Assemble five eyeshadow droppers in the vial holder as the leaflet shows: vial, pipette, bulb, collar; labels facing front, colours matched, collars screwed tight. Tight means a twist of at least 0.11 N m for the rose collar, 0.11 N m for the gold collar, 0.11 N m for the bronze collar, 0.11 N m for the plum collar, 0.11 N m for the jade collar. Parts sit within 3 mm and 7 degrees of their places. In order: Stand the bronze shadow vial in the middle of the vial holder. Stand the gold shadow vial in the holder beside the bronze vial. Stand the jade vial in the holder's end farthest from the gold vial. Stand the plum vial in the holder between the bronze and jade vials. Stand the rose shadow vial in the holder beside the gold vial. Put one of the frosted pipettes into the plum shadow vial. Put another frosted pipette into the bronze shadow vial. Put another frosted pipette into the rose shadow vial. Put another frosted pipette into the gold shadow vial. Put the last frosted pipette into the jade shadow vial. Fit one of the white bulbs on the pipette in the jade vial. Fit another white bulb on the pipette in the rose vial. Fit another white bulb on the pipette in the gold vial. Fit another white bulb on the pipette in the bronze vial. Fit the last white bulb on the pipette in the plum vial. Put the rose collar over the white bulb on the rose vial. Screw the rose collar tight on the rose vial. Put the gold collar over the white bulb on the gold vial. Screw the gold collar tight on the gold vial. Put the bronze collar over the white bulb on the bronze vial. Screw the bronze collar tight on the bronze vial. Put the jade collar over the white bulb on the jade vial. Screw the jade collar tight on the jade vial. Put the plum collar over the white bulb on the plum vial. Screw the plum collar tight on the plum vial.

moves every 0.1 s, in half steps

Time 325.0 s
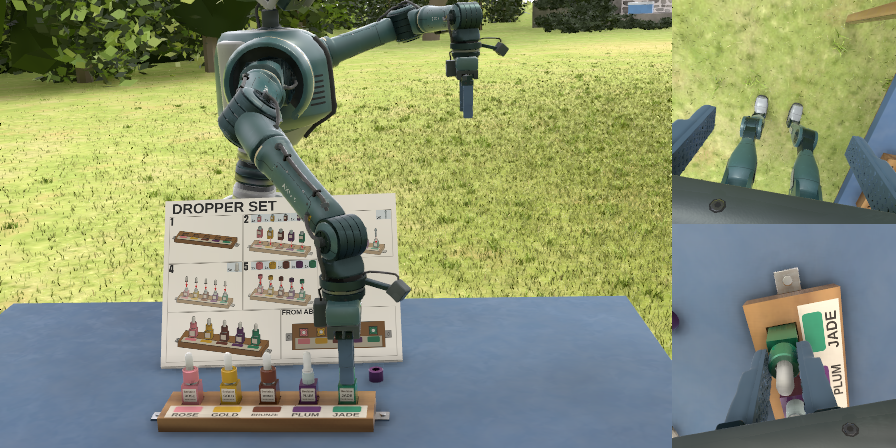C515 R500642551499600500496500400023e464549605 L572571748500600500493500400110e544520818

hold
R498500501502508499500
R498500501502514499500
R500500500500514500500
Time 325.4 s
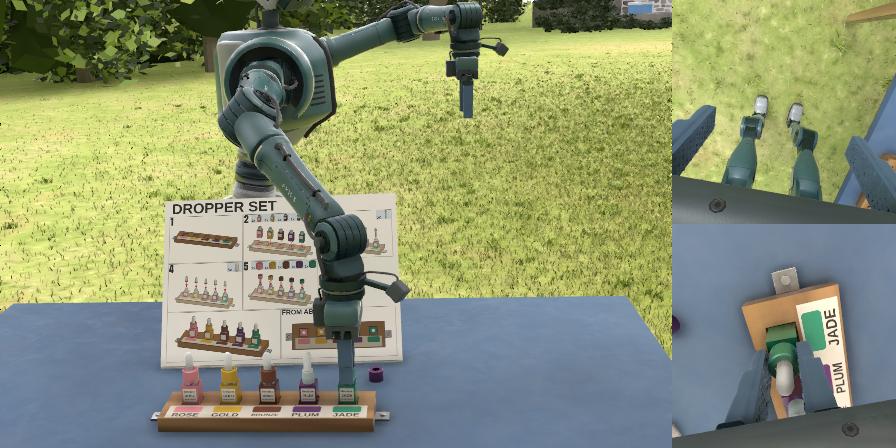C515 R500642551500600500491500400023e464549605 L572571747500600500493500400110e544520818

R501500502500512500500
hold
hold
R500500500502502499513
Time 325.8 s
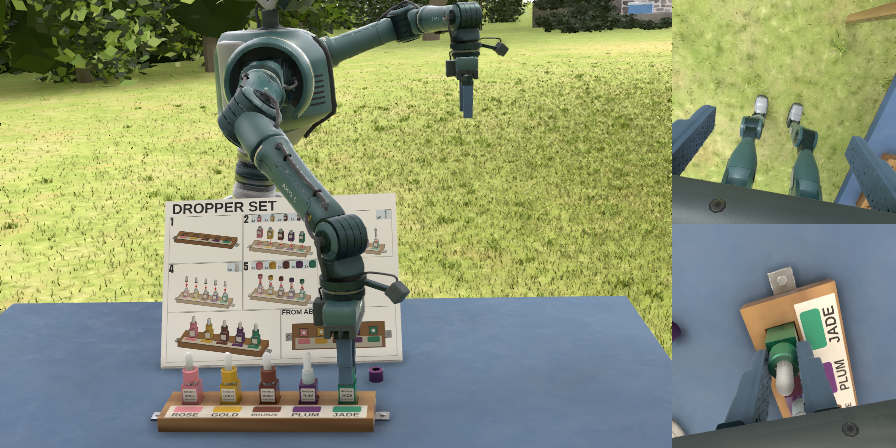C515 R500642551499600500487499401023e464549605 L572571747500600500493500400110e544520818

hold
hold
hold
R500496500500500500506
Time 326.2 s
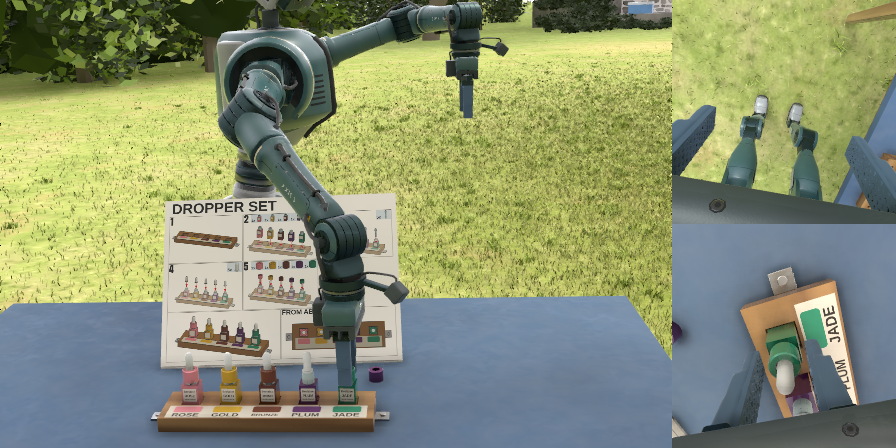C515 R500642551500600500486500401036e464550605 L572571748500600500493500400110e544520818

R498476501
R498452501
R501430502498494501500
R504422505500490500500
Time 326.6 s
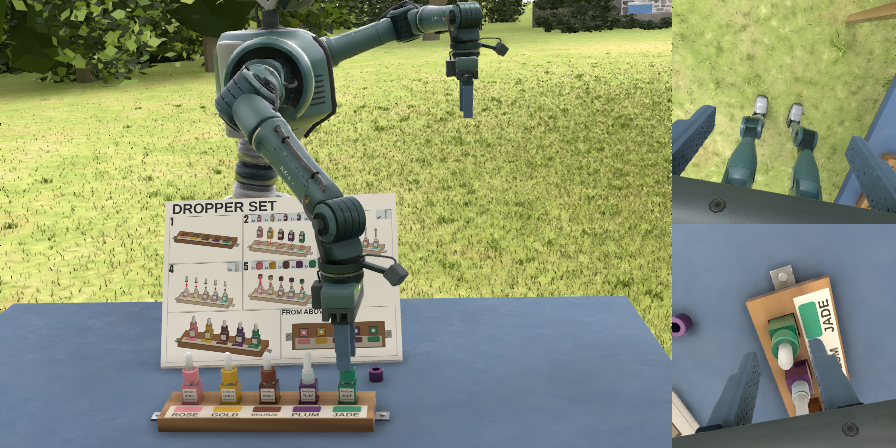C515 R500633551499600500487500401042e463540605 L572571748500600500493500400110e544520818

R505440512500486500500
R507466520500480500500
R514488535500466500500
R523498549500452500500
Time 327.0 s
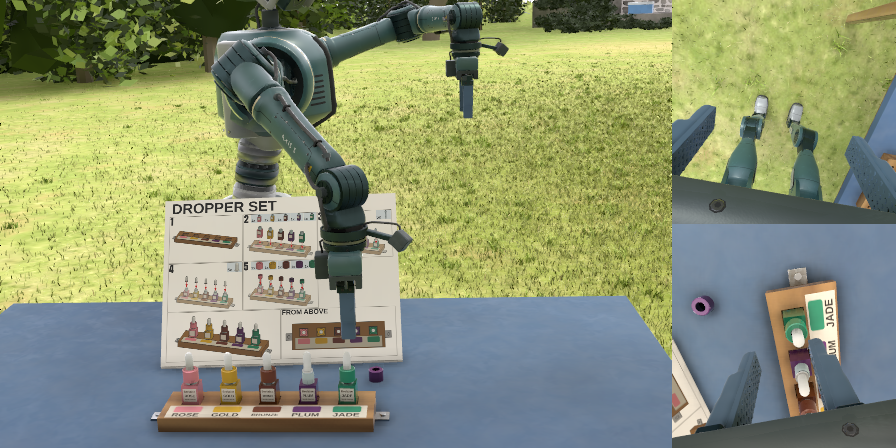C515 R501624555500600499503499400042e463529606 L572571748500600500493500400110e544520818

R527510561501436502500
R533516564500426500500
R531524562500422500500
R526532559500420500500
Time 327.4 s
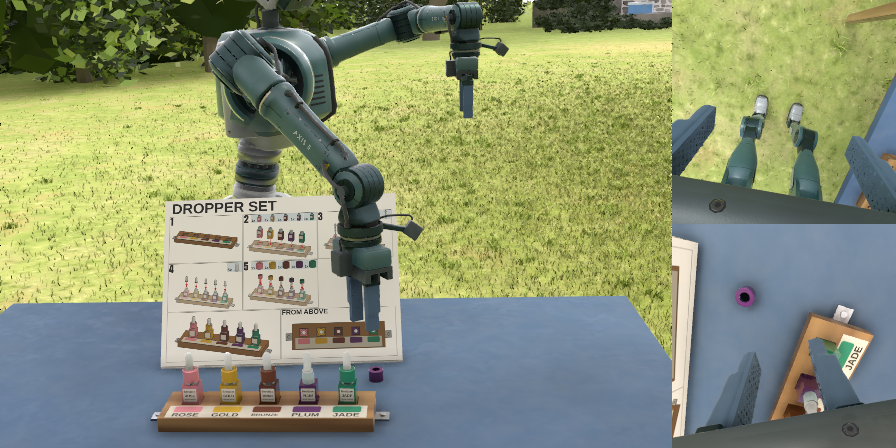C515 R508627568500600499551500414042e462526606 L572571748500600500493500400110e544520818

R519542554500422500500
R514552548500424500500
R510560536500430500500
R506566526500440500500
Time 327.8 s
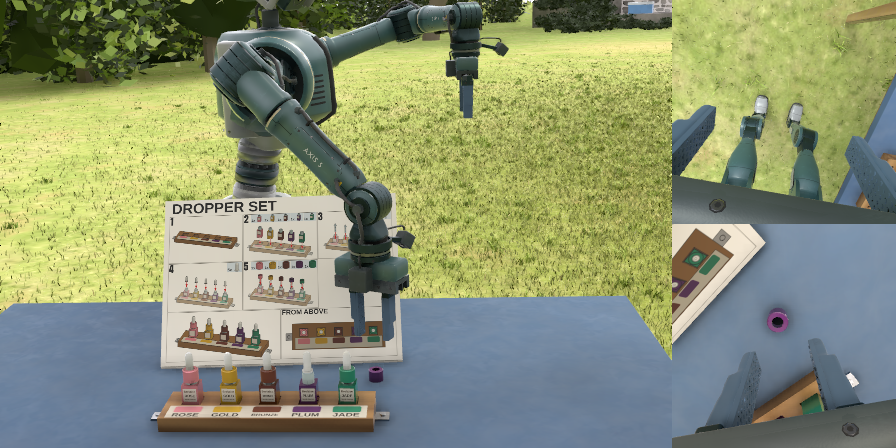C515 R511638578500600499589499454042e462532605 L572571748500600500493500400110e544520818

R502560514501458502500
R501548507500474500500
R501526502500488500500
hold
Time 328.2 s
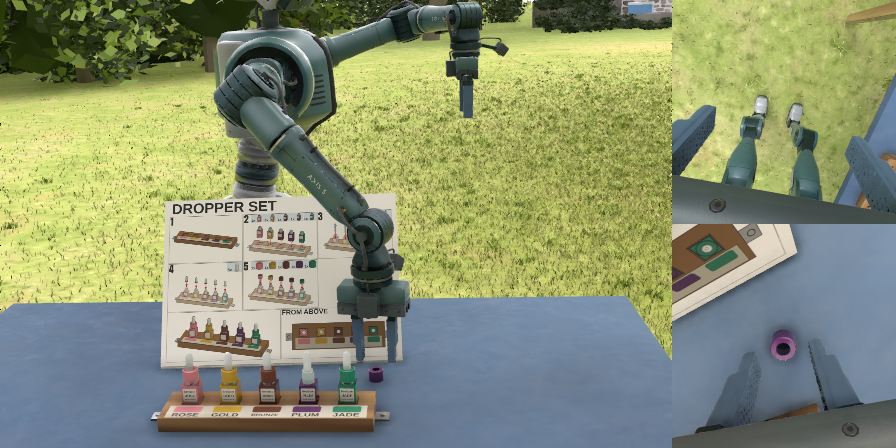C515 R511648580500600500597500475042e463541605 L572571747500600500493500400110e544520818

hold
hold
R499512498
R497524497
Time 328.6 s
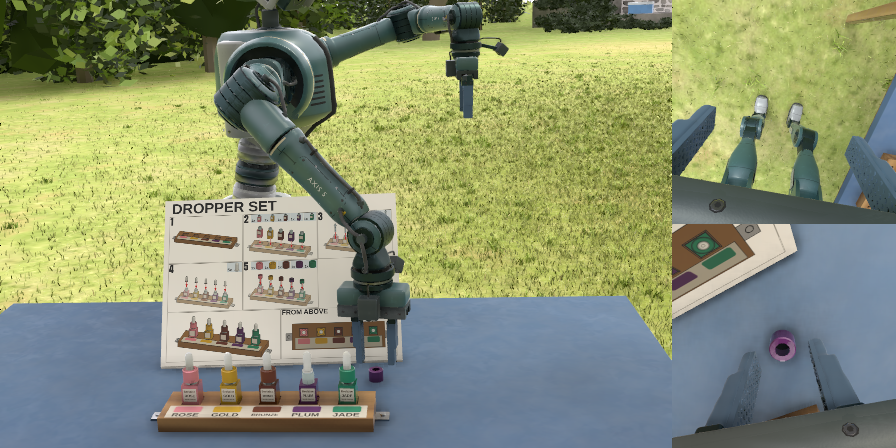C515 R511649580500600500597500475042e463541605 L572571748500600500493500400110e544520818

R496530498
R497528497
R497524500
R500516500
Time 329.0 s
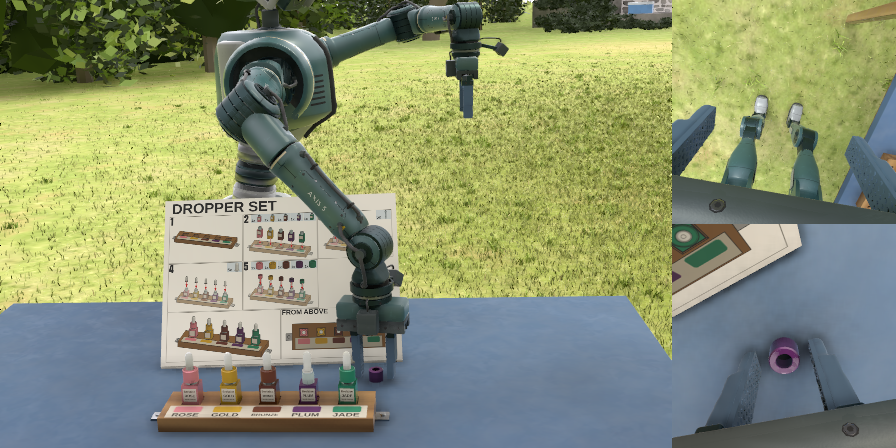C515 R511655579500600500597500475042e463547605 L572571748500600500493500400110e544520818

R500508500
hold
hold
R500500500500500500472
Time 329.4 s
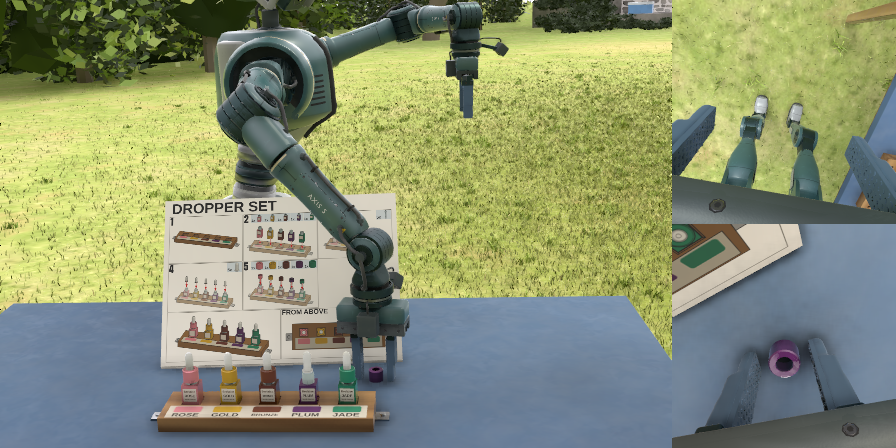C515 R511655579500600500597500475041e464548605 L572571748500600500493500400110e544520818

hold
hold
hold
hold
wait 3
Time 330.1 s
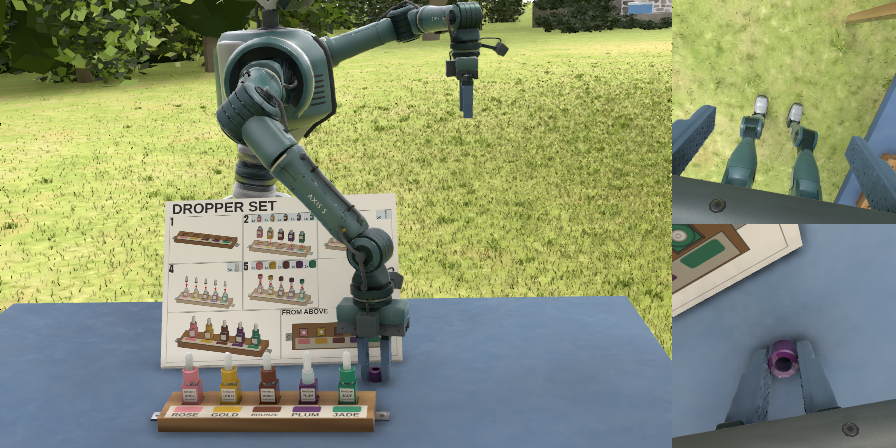C515 R511655579500600500597500475023e464548605 L572571748500600500493500400110e544520818

R500478500500490500500
R499454498500478500500
R496434495500456500500
R492430494500436500500
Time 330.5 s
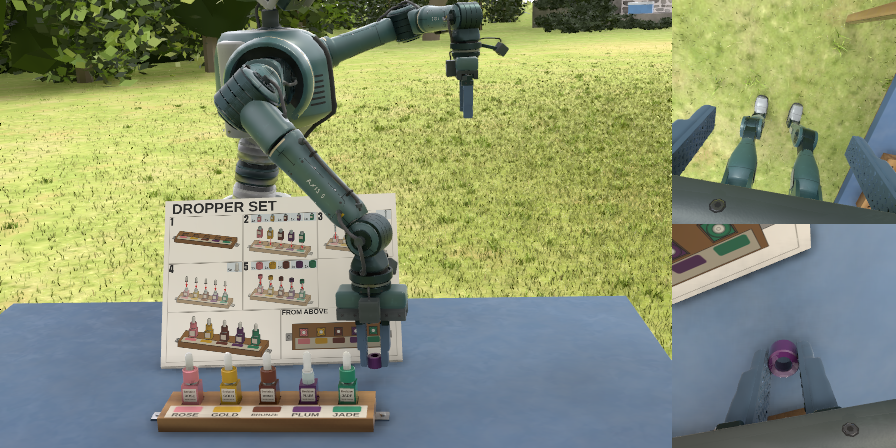C515 R510647579500600500600500491023e463540605 L572571748500600500493500400110e544520818

R488432489500422500500
R484440484498416501500
R480450483498412501500
R476456478498410501500
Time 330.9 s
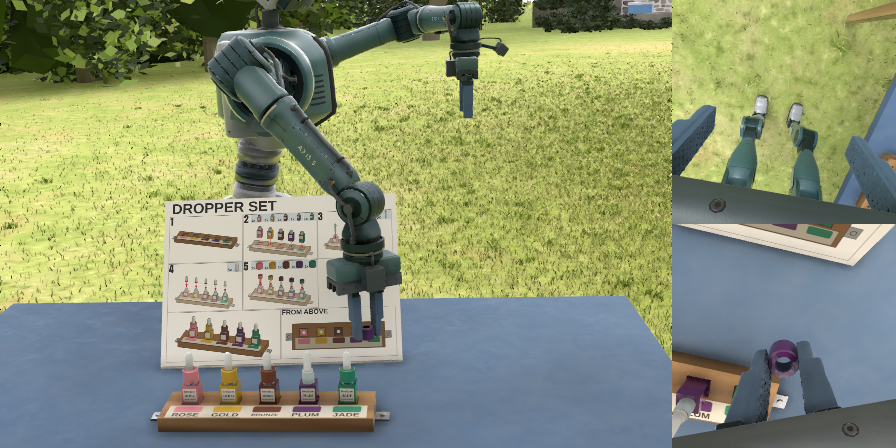C515 R507634576500600499588500548023e461528606 L572571748500600500493500400110e544520818

R477462475500410500500
R475464474500410500500
R472468473498410501500
R472468473498410501500
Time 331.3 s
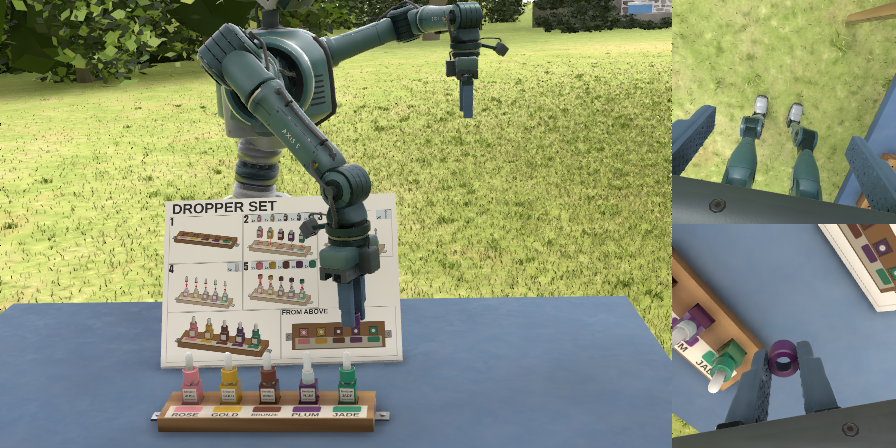C515 R502627571501600500541500591023e457523608 L572571748500600500493500400110e544520818

R474468472498410501500
R474470469498410501500
R473472468498410501500
R472474466498410501500
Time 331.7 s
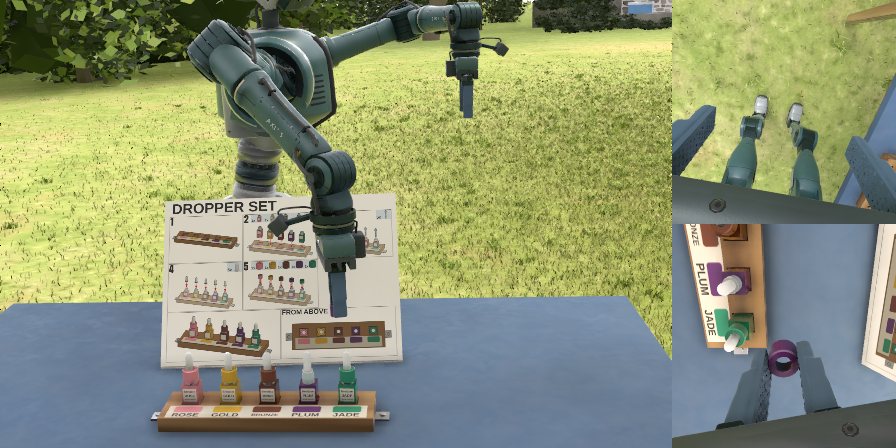C515 R497621565501600500485500599023e453522608 L572571748500600500493500400110e544520818

R468480465498410501500
R463488463498412501500
R462500461498418501500
R466512463498424501500
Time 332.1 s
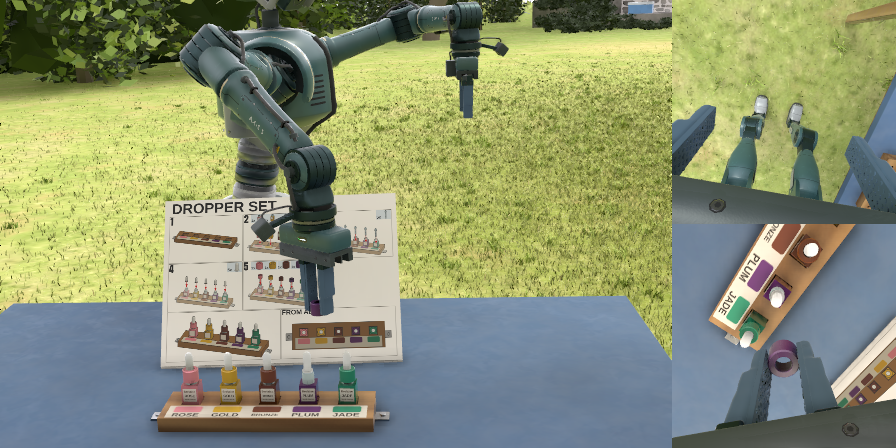C515 R489618557500600500424500565023e450524608 L572571748500600500493500400110e544520818

R473526471498436501500
R481536477498448501500
R488540486498460501500
R495536494500472500500
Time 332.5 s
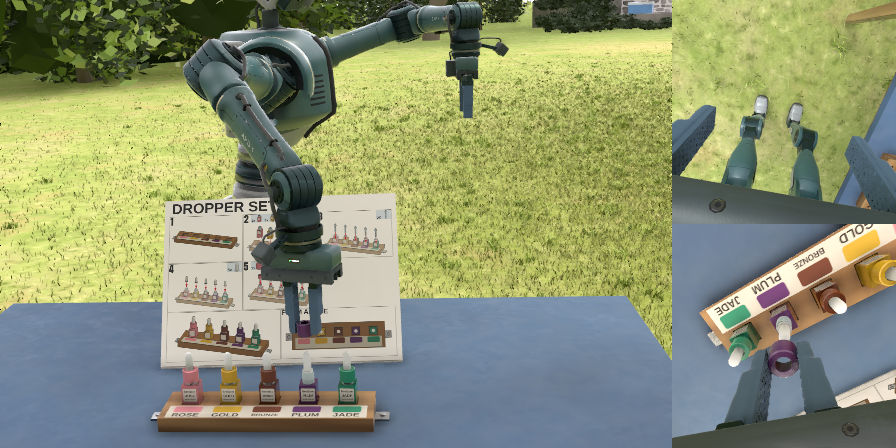C515 R485624552500600500405500531023e451530607 L572571748500600500493500400110e544520818

R499522498500486500500
hold
hold
hold
hold
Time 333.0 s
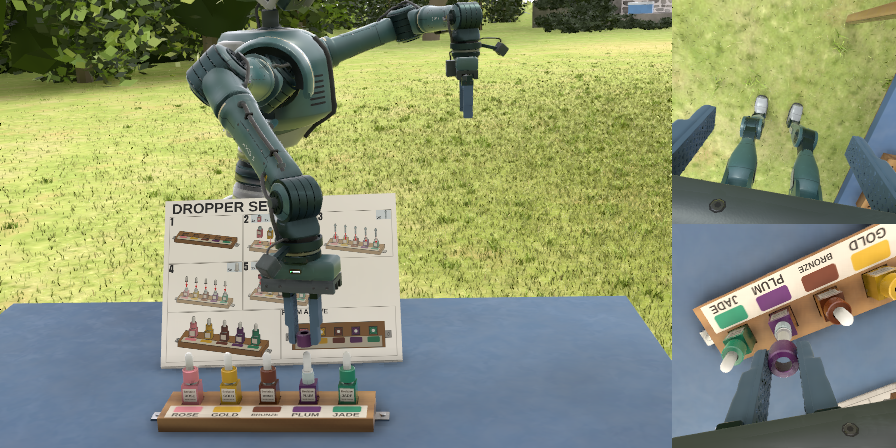C515 R485627552500600500403500525023e452532607 L572571748500600500493500400110e544520818

hold
R500502500
R501504502498500501500
R503508503
R504510502498500501500
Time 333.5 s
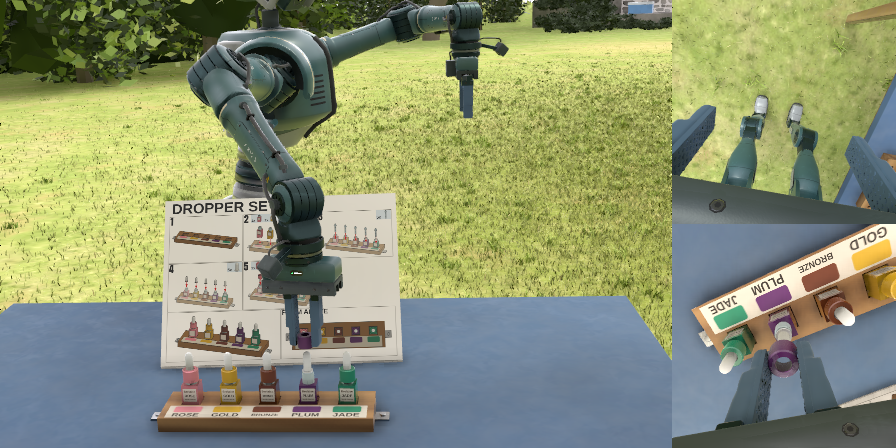C515 R485628552499600499403499525023e453532606 L572571748500600500493500400110e544520818

R503512500498500501500
R500512500
R500512500
R500512500
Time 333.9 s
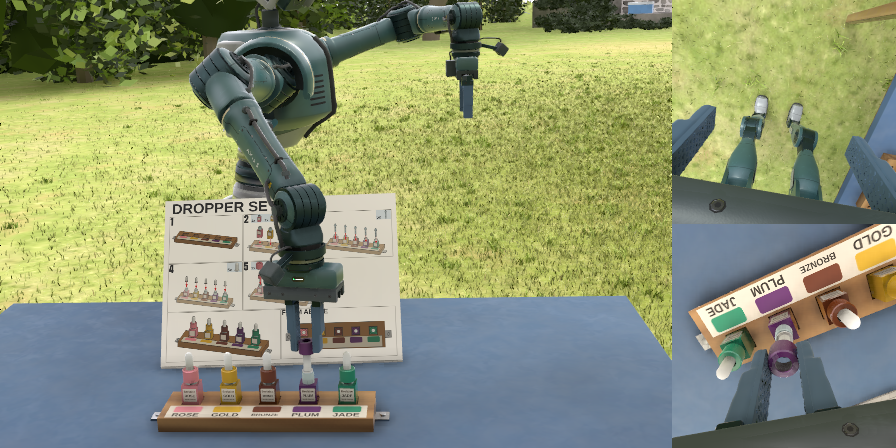C515 R485631552499600499403499525023e453533606 L572571748500600500493500400110e544520818

R500512500
R500512500
R500512500
R500512500
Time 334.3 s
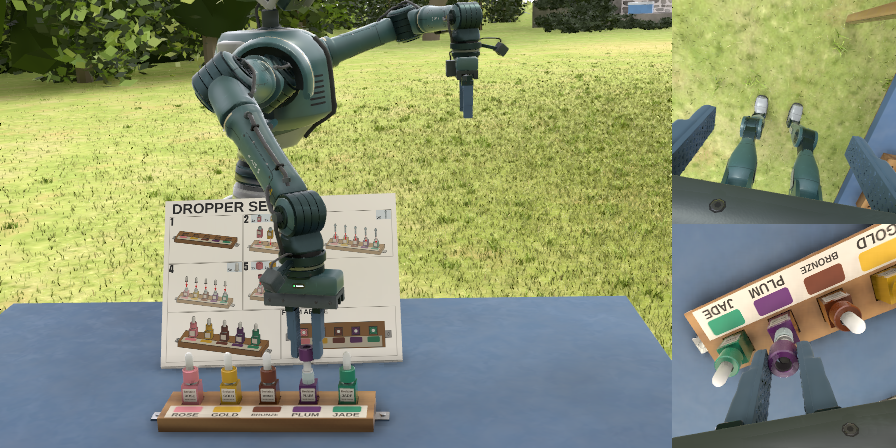C515 R485633552499600499403499525023e454535606 L572571748500600500493500400110e544520818

R500512500
R500512500
R500512500
R500512500
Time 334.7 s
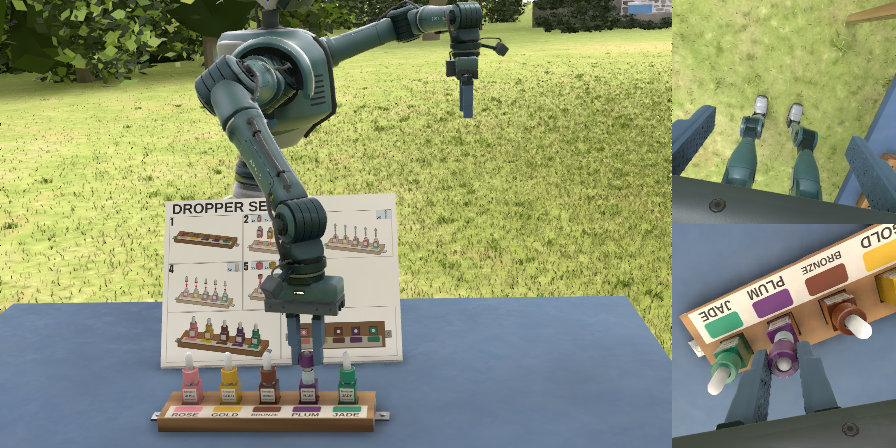C515 R485636552499600499403499525023e455536606 L572571748500600500493500400110e544520818

R500512500
R500512500
R500512500
R500512500
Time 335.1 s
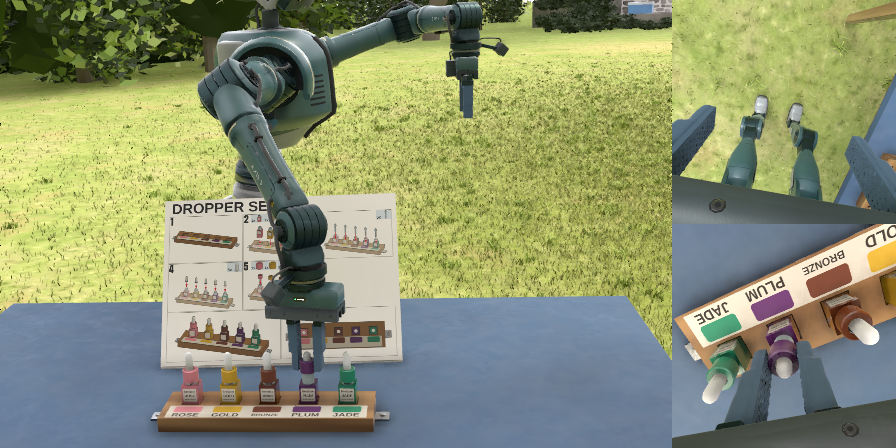C515 R485638552499600499403499525023e457538605 L572571748500600500493500400110e544520818

R500510500
R500508500
hold
hold
hold
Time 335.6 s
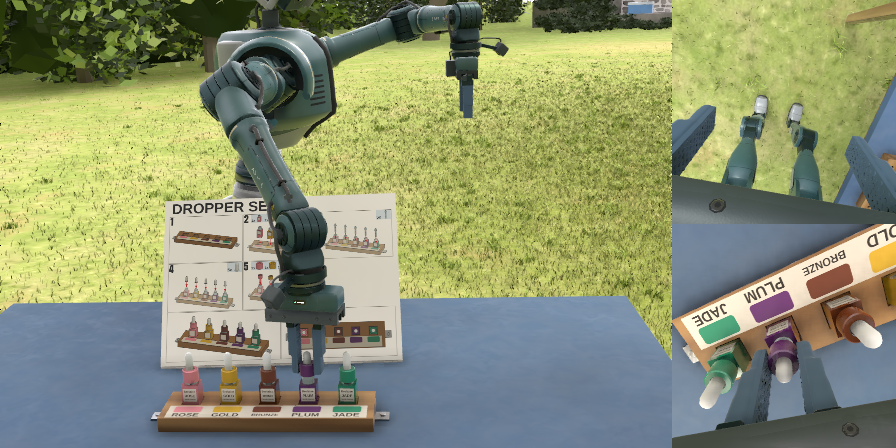C515 R485639552499600499403499525023e457539605 L572571748500600500493500400110e544520818

R500504500500548500500
R500504500499596498500
R500504500499618498500
R500504500499618498500
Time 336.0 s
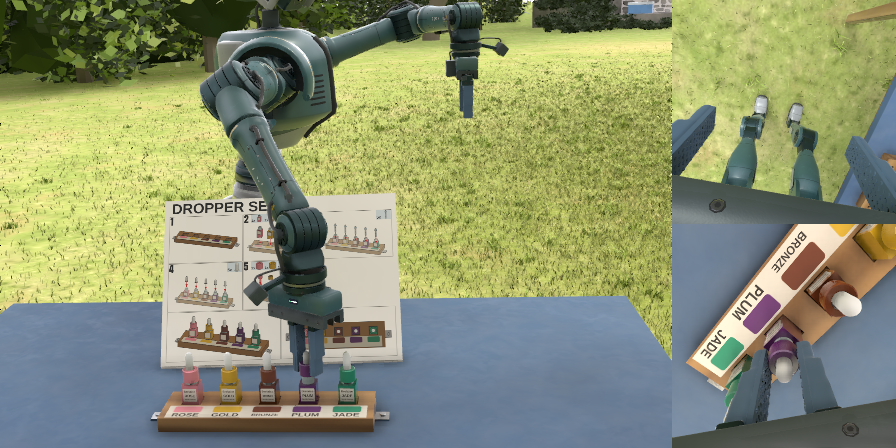C515 R485639552499600499430500571023e457538605 L572571748500600500493500400110e544520818

R500504500500620497500
R500504500500620497500
R498504501499620498500
R500504503499620498500
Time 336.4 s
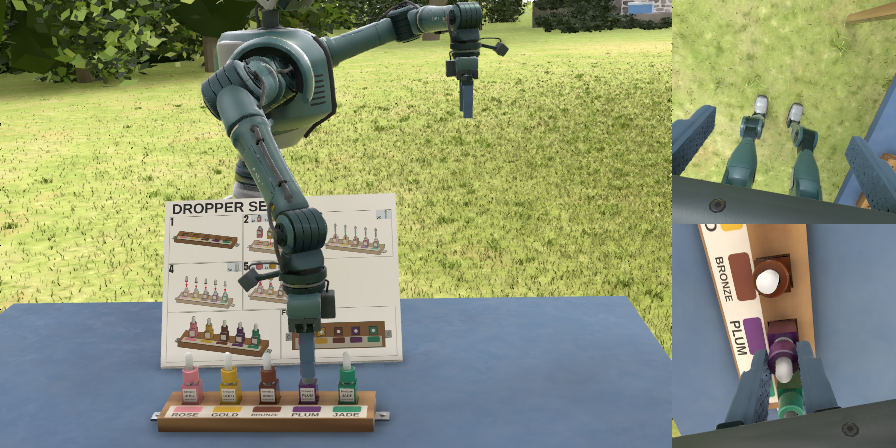C515 R485639552499600499508501600023e458538605 L572571748500600500493500400110e544520818

R500504503500620497500
R501504502500620497500
R501504502502620499500
R501504502500620497500
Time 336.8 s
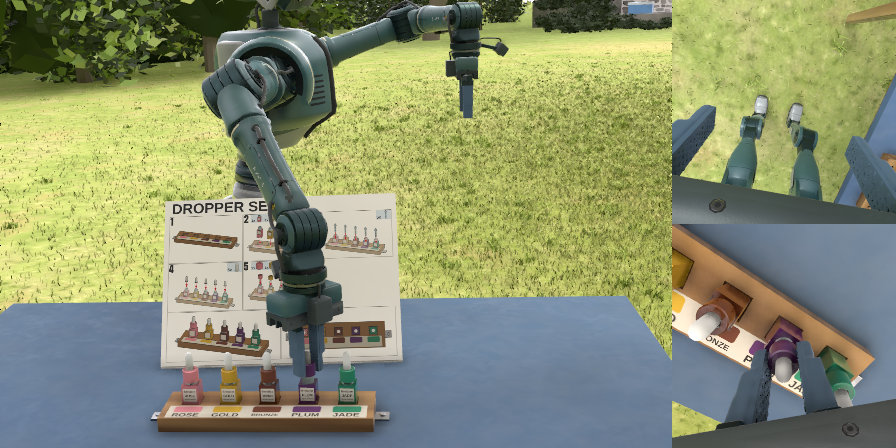C515 R485639552498600498581502559023e458538605 L572571748500600500493500400110e544520818

R500504503500620497500
R500504503500620497500
R501504502500620497500
R503504503500620497500
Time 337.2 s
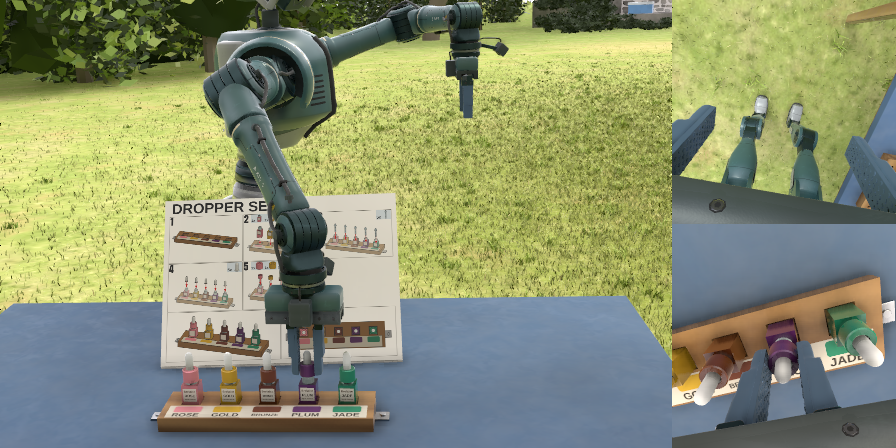C515 R485639552498600498598501478023e459538605 L572571748500600500493500400110e544520818

R503504503500620497500
R503504503500620497500
R503504503500620497500
R503504503500620497500
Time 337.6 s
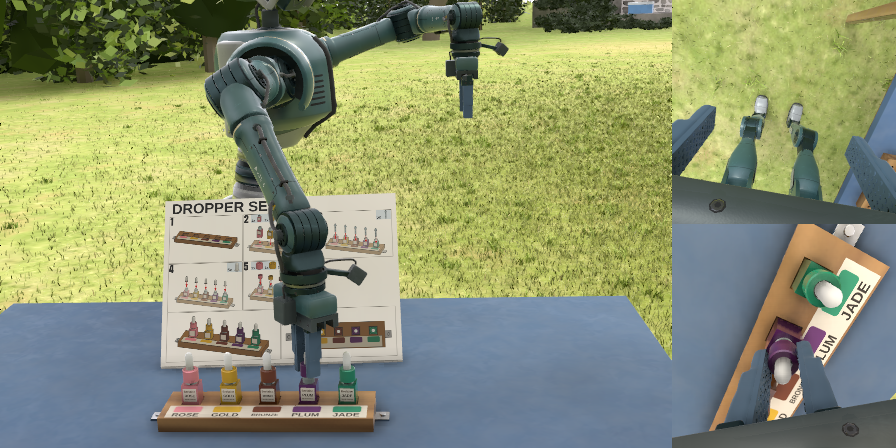C515 R485639552498600498547500412023e459537605 L572571748500600500493500400110e544520818

R503504503499620496500
R504504502499620496500
R504504502500620497500
R503504500500612497510
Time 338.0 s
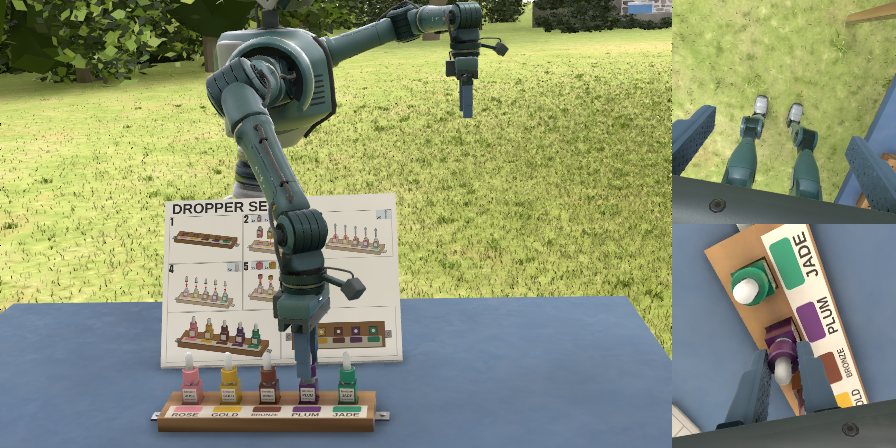C515 R485640552498600499464498407023e460537605 L572571748500600500493500400110e544520818

R503504500500572497508
R501502502499530498500
hold
hold
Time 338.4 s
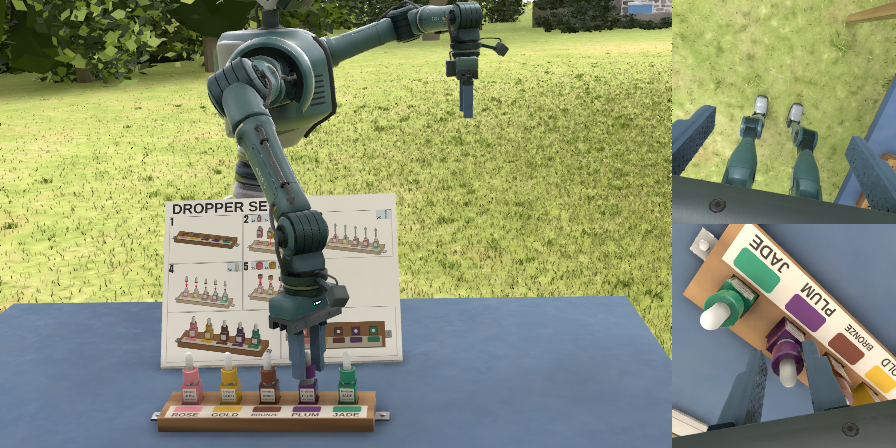C515 R485640552498600499436498423031e460537605 L572571748500600500493500400110e544520818

hold
R500500500501452502500
R500500500501404502500
R500500500501382502500
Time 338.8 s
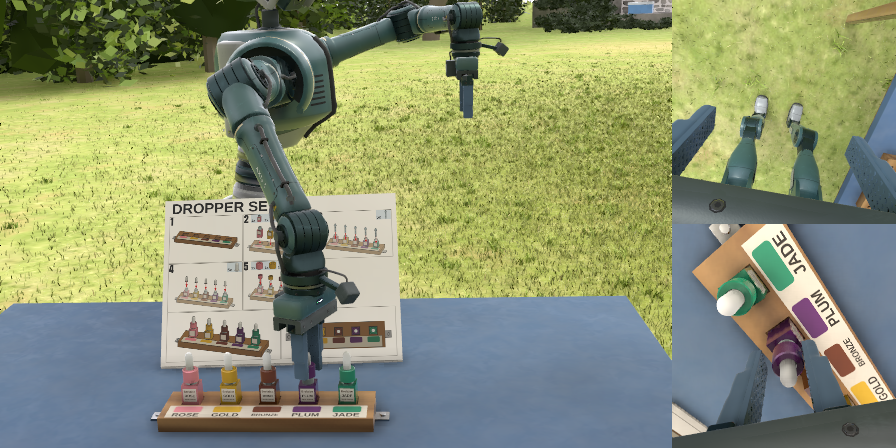C515 R485640552498600499464498407031e460537605 L572571748500600500493500400110e544520818

R499500498501378502500
R500500500501378502500
R500502500501380502500
R500500500501380502500
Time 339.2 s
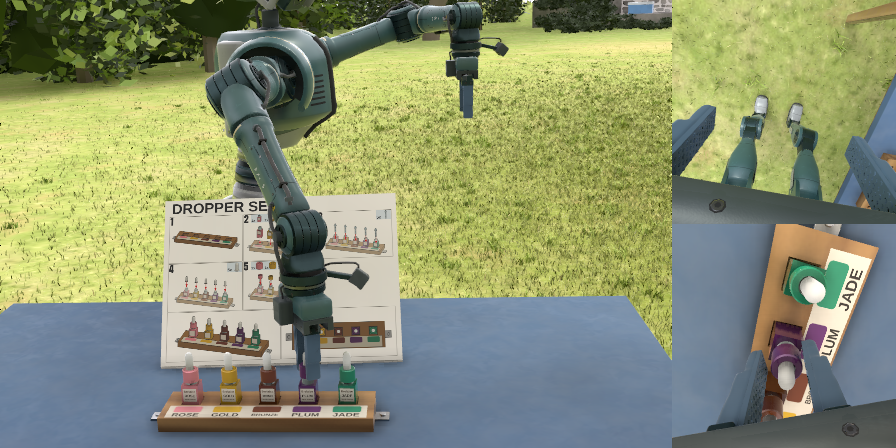C515 R485640552499600499548500412031e460538605 L572571748500600500493500400110e544520818

R497500500500380503500
R500500500500380503500
R500500500501380502500
R500500500501378502500
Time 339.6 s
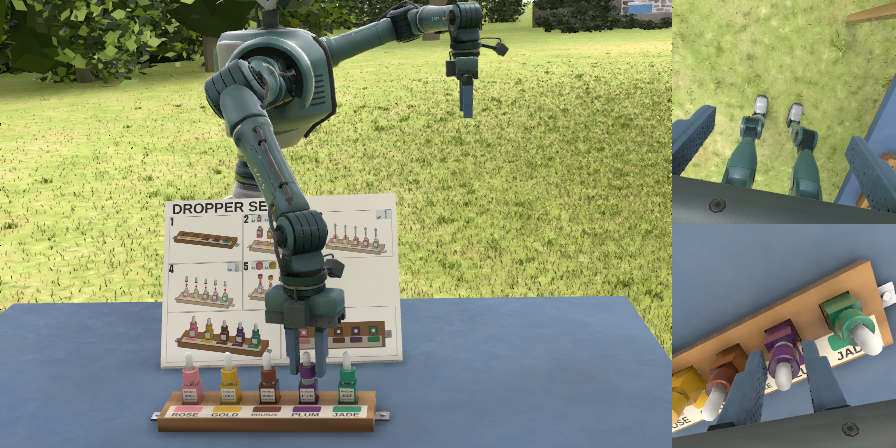C515 R485640552499600499595501469031e459538605 L572571748500600500493500400110e544520818

R499500498501378502500
R500500500501380502500
R500500500501380502500
R500500500500380500500
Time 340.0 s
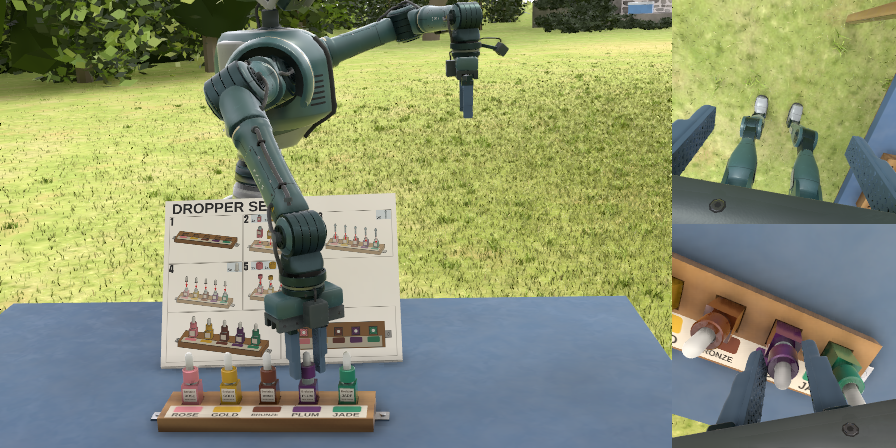C515 R485640552499600500578501562031e459539605 L572571748500600500493500400110e544520818

R499498498500380500500
R497498500498380501500
R500500500498380501500
R500500500500380503500
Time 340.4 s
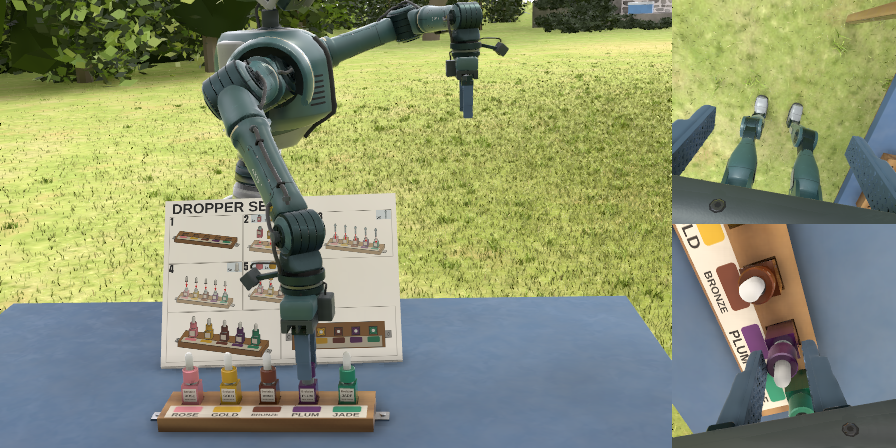C515 R485640552499600499503501600031e458538605 L572571748500600500493500400110e544520818

R500500500501380502500
R500500500500380500500
R500500500500380500500
R499500498498380501500
